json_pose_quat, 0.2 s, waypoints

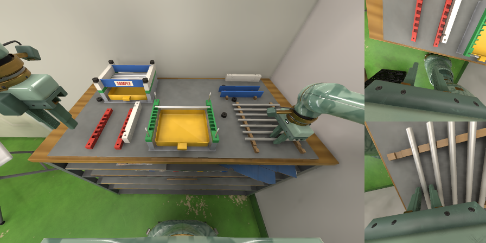R 446 -379 34, 0 0 -100, 100 -1 0, 21. L 374 300 219, 1 0 -100, -1 -100 0, 36. Base. Head 0 50. Camera 183 0 455, 64 0 -77, 0 -100 0
{"right": {"position": [0.446, -0.379, 0.034], "rotation": [0.001, 0.711, 0.703, 0.001], "gripper": 0.021}, "left": {"position": [0.374, 0.300, 0.219], "rotation": [0.001, 1.000, -0.003, 0.005], "gripper": 0.036}, "base": [0.000, 0.000, 0.000], "head": [-0.001, 0.874]}

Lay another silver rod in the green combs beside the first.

{"right": {"gripper": 0.008}}
